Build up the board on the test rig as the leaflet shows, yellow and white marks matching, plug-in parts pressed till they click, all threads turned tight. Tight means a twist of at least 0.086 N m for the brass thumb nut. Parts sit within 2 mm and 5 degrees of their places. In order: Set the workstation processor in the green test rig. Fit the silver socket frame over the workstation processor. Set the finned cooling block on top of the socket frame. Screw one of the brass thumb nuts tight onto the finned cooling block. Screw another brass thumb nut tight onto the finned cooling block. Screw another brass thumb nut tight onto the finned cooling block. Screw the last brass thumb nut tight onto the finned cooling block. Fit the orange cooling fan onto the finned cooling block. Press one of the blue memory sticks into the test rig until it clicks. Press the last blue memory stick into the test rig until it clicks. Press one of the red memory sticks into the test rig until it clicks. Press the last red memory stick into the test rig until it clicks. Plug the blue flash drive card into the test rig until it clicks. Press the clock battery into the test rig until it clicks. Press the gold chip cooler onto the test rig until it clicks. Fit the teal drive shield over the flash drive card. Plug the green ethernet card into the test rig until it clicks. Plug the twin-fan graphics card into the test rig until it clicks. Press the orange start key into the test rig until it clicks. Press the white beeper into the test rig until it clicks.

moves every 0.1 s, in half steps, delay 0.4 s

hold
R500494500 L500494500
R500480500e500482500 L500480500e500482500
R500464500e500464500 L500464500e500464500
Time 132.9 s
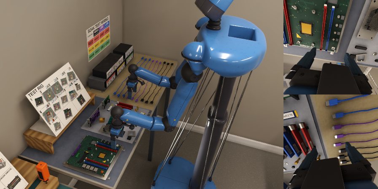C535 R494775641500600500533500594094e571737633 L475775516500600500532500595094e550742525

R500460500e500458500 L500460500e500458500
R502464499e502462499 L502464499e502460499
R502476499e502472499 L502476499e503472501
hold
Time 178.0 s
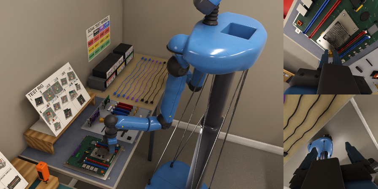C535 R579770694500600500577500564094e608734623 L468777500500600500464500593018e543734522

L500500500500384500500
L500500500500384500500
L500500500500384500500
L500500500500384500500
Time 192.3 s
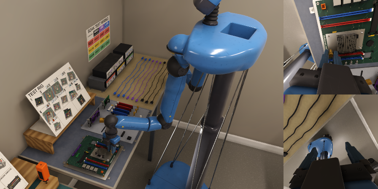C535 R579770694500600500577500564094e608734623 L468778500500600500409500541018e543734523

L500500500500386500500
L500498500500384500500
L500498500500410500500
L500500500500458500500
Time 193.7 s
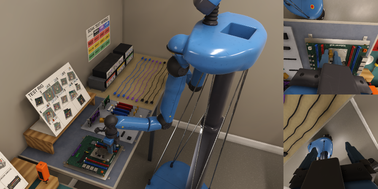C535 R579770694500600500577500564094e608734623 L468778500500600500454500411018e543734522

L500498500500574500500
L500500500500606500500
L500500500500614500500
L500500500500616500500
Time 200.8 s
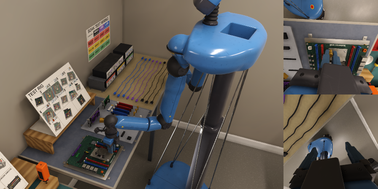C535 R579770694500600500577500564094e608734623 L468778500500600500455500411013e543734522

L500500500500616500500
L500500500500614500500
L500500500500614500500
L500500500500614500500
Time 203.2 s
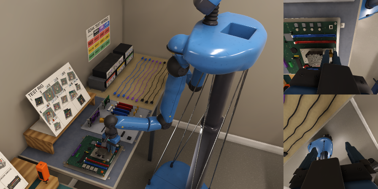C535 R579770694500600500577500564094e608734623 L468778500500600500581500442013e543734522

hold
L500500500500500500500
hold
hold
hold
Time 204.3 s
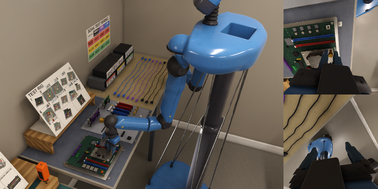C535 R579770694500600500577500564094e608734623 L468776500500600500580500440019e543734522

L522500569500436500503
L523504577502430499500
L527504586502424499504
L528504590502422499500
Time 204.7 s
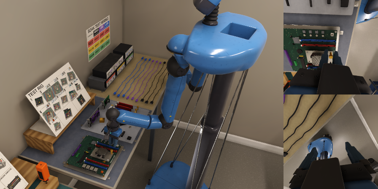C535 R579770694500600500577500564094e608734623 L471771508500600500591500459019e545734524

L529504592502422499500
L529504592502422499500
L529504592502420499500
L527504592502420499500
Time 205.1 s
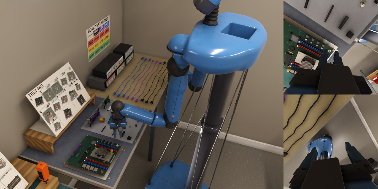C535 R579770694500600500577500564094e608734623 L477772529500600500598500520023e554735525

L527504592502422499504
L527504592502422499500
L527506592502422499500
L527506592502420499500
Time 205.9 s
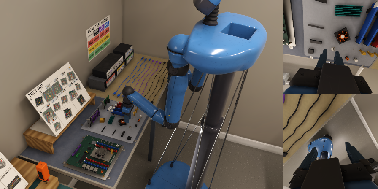C535 R579770694500600500577500564094e608734623 L490774570500600500515500599027e553735524

L521506576502436499500
L517504560502450499500
L512502542502464499500
L507500523502480499500
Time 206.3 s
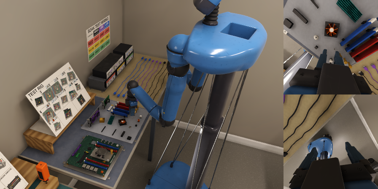C535 R579770694500600500577500564094e608734623 L495775587500600500464500593027e548734529

hold
L500500500500500500500
hold
hold
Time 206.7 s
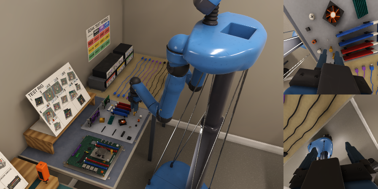C535 R579770694500600500577500564094e608734623 L499776599500600500435500576027e545734535

L500514500
L500528500
L501532497
L501528497
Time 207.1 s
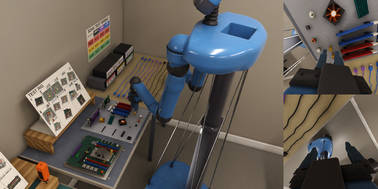C535 R579770694500600500577500564094e608734623 L499776599500600500434500575027e544734536

L501524497
L500520500
L500512500
hold
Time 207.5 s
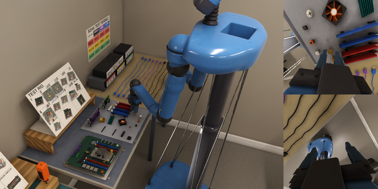C535 R579770694500600500577500564094e608734623 L499783599500600500434500575027e545734535

L500500500
hold
L500500500500500500473
hold
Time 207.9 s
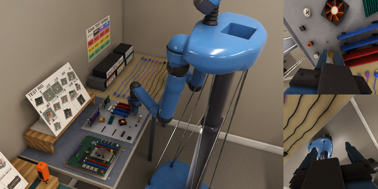C535 R579770694500600500577500564094e608734623 L499786599500600500434500575027e545734534

hold
hold
hold
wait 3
L499476496
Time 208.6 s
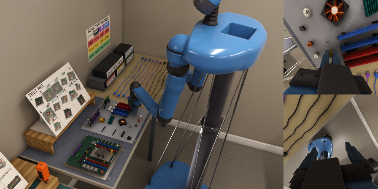C535 R579770694500600500577500564094e608734623 L499786599500600500434500575013e545734534

L492454486500494500500
L473458453500470500500
L454472419500446500500
L442480400500436500500
L439484393498432501500
L437484392498432501500
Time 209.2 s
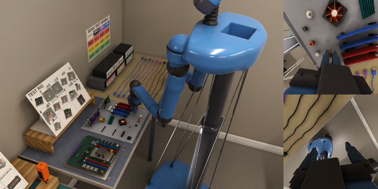C535 R579770694500600500577500564094e608734623 L497780597500600500430500572013e546734533

L437484392497432499500
L437484393498430501500
L437484392498430501500
L437484392498430501500
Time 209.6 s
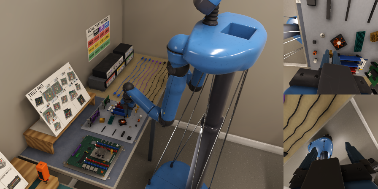C535 R579770694500600500577500564094e608734623 L486775578500600501407500536013e547734529

L436486390498430501500
L436486390498432501500
L437484392498432501500
L437484392497430499500
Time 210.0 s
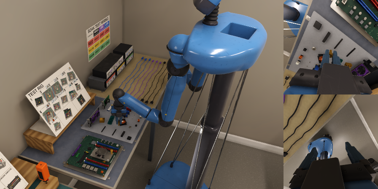C535 R579770694500600500577501564094e608734623 L471771551500600501403501478013e543734527

L438486395497432499500
L443488402498438501500
L448494411498444501500
L455510423498452501500
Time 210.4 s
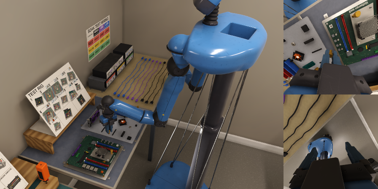C535 R579770694500600500577500564094e608734623 L457768527500600501427501431013e531732525

L462526435498460501500
L470528451498468501500
L479522467499478503500
L489510483499490503500
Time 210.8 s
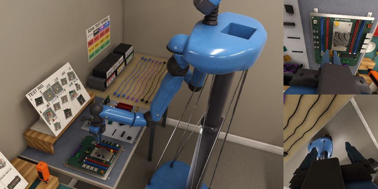C535 R579770694500600500577500564094e608734623 L445767506501600501465501406013e520729519

L498502494500496500500
hold
hold
hold
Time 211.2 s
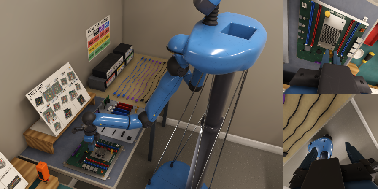C535 R579770694500600500577500564094e608734623 L440772497500600500485500401013e516727516

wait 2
L501512502
L503524501
L503524501
L500518500
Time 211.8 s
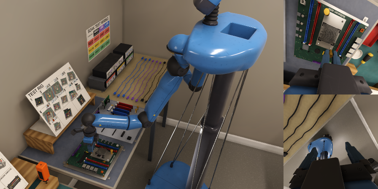C535 R579770694500600500577500564094e608734623 L439772496500600500487500401013e515727516

L500510500
hold
hold
hold
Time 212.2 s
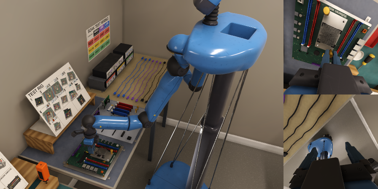C535 R579770694500600500577500564094e608734623 L439776496500600500487500401013e516727516

L500504500500550500500
L500504500500598500500
L501502502500614500500
L501502502501616502500
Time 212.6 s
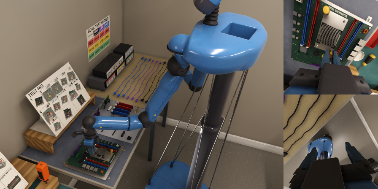C535 R580770694500600500577500564094e608734623 L440777496500600500487500401013e516727516

L501502502501616502500
L501502502500616500500
L501502502500616500500
L501502502500616500500
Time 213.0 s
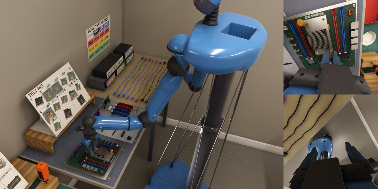C535 R579770694500600500577500564094e608734623 L439777496500600500420500441013e516727516

L501502502500614500500
L501502504500614500500
L503502503500616500500
L503502503500616500500
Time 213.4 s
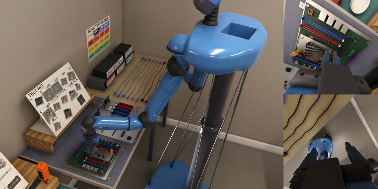C535 R579770694500600500577500564094e608734623 L439777496500600500403500525013e516727516

L503502501500616500500
L503502501500616500500
L503502501500616500500
L503502501500616500500
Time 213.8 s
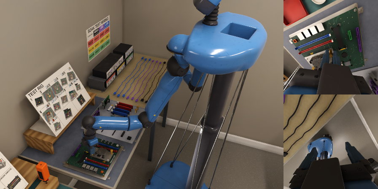C535 R579770694500600500577500564094e608734623 L439777496500600500456500590013e516727516

L503502501500616500500
L503502501500616500500
L503502501500616500500
L502500499500616500500
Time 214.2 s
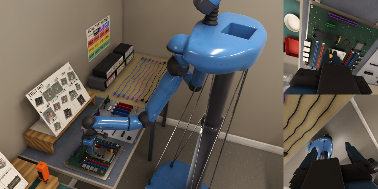C535 R579770694500600500577500564094e608734623 L439777496500600500532500595013e516727516

L502500499500616500500
L502500499500614500500
L502500499500614500500
L502500499500614500500
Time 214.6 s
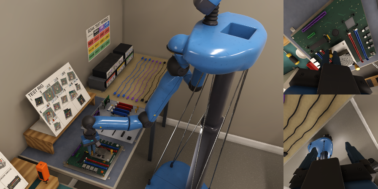C535 R579770694500600500577500564094e608734623 L439777496500600500597500525013e516727516

L502500499500614500500
L500500500500606500500
L500500500500566500500
L500500500500522500500
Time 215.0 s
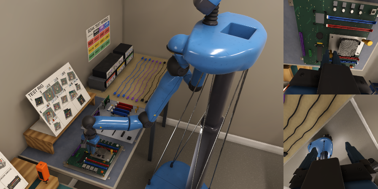C535 R579770694500600500577500564094e608734623 L439777496500600500581500441013e516727516

hold
hold
L500500500500500500510
L500500500500500500505
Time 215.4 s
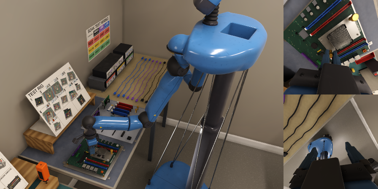C535 R579770694500600500577500564094e608734623 L440777496500600500542500409013e516727516

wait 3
L500500500
L500500500500474500500
L500500500500426500500
L500498500500394500500
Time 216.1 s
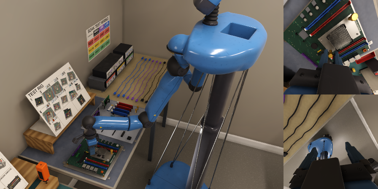C535 R579770694500600500577500564094e608734623 L439777496500600500542500409018e516727516

L500498500500386500500
L500500500500384500500
L500500500500384500500
L500500500500386500500
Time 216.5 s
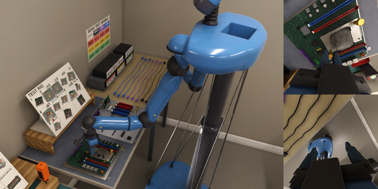C535 R579770694500600500577500564094e608734623 L439777496500600500572500430018e516727516

L499498498500384500500
L500498500500384500500
L500500500500384500500
L500500500502386499500
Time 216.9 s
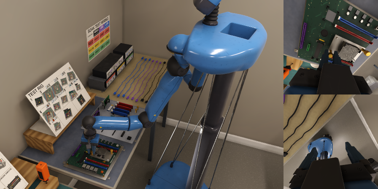C535 R579770694500600500577500564094e608734623 L439777496500600500599500512018e516727516

L500500500502384499500
L500500500500384500500
L500500500499384498500
L500498500500386500500
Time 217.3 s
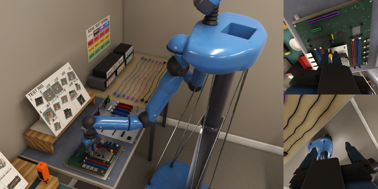C535 R579770694500600500577500564094e608734623 L439777496500600500562500578018e516727516

L500498500500386500500
L502500499500384500500
L500500500500384500500
L500500500500386500500
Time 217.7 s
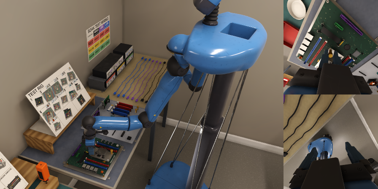C535 R579770694500600500577500564094e608734623 L439777496500600500467500595018e516727516

L500500500500386500500
L500500500500384500500
L500500500500384500500
L500498500500384500500
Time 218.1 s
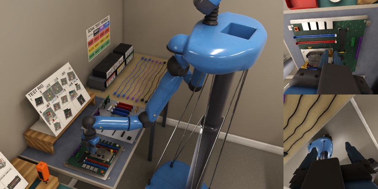C535 R579770694500600500577500564094e608734623 L439777496500600500406500534018e516727516

L502498499500384500500
L502500499500412500500
L500500500500458500500
L500500500
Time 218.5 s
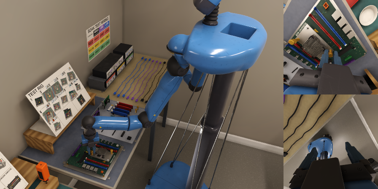C535 R579770694500600500577500564094e608734623 L439777496500600500409500459018e516727516

hold
hold
L500500500500500500482
hold
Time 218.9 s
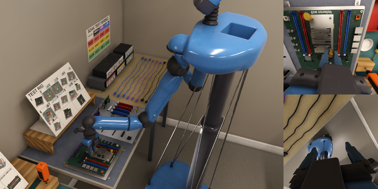C535 R579770694500600500577500564094e608734623 L439777496500600500451500413018e516727516

L500498500
hold
hold
hold
L500498500500528500500
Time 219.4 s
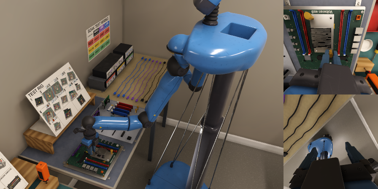C535 R579770694500600500577500564094e608734623 L439777496500600500451500413013e516727516

L500498500500574500500
L500498500500604500500
L500498500500614500500
L500500500500614500500
L500500500500614500500
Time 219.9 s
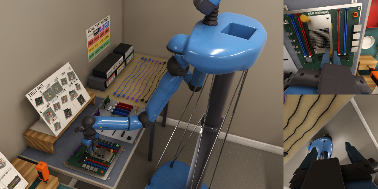C535 R579770694500600500577500564094e608734623 L439777496500600500430500429013e516727516

L500500500500616500500
L500500500500616500500
L500500500502616499500
L500500500502616499500
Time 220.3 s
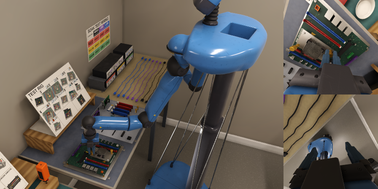C535 R579770694500600500577500564094e608734623 L439777496500600500400500509013e516727516

L500500500500616500500
L500500500500616500500
L500500500500616500500
L500500500500614500500
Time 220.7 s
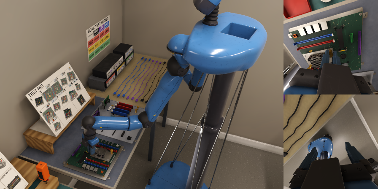C535 R579770694500600500577500564094e608734623 L439777496500600500445500583013e516727516

L500500500500614500500
L500500500502616499500
L500500500502616499500
L500500500500616500500
